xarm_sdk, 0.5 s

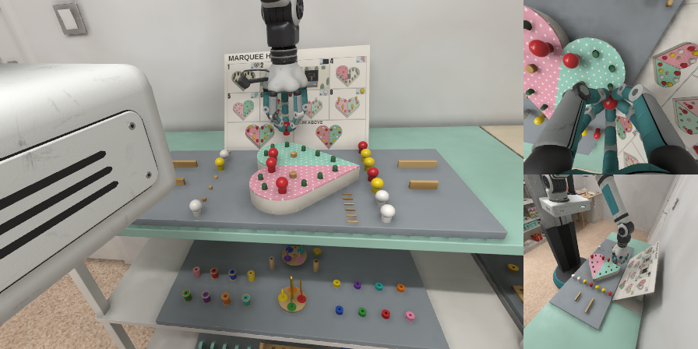R 670 33 920, 0 0 -100, 98 -21 0, 18, tips 0 -17 145, 15 -5 146, 10 13 146, -10 14 146, -17 -5 146. Base. Camera 58 -228 1179, 75 42 -52, 45 -89 -8
arm.set_servo_cartesian([670.3, 32.6, 919.5, 180.0, -0.2, 77.9])
arm.set_gripper_position(95)
arm.move_thumb(0.0, -17.1, 145.5)
arm.move_index(15.4, -5.2, 145.5)
arm.move_middle(10.0, 13.0, 145.6)
arm.move_ring(-10.2, 13.7, 145.9)
arm.move_little(-16.6, -4.8, 146.0)
base.move(0.0, 0.0, 0.0)

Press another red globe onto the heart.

arm.set_servo_cartesian([670.9, 32.0, 907.4, 179.9, -0.1, 77.9])
arm.set_gripper_position(14)
arm.move_thumb(0.0, 3.8, 132.5)
arm.move_index(-12.1, 4.6, 125.1)
arm.move_middle(-9.3, -9.6, 125.1)
arm.move_ring(8.4, -10.6, 124.5)
arm.move_little(12.8, 2.4, 124.5)
base.move(0.0, 0.1, 0.0)
